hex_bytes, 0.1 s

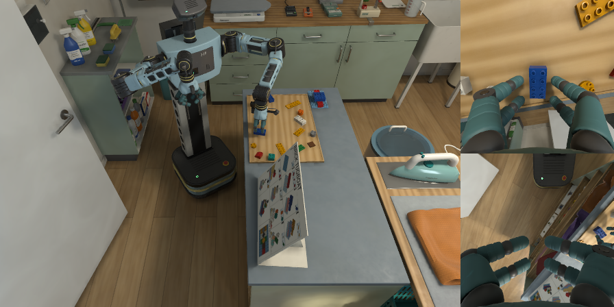R -205 891 1105, 0 100 0, 86 0 50, 19, tips 19 -18 109, 19 17 109, -19 17 109, -19 -17 109. L 127 1122 1186, 1 100 0, -23 0 -97, 40, tips 18 28 131, 19 -28 131, -19 -29 131, -19 29 131. Base. Camera 2037, -2 75 67, 100 3 0

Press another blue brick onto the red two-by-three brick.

800800800800800800D458008008008008008008008008008008008007FD8068508037F180EA39800800800800800800800800800800800800800800800
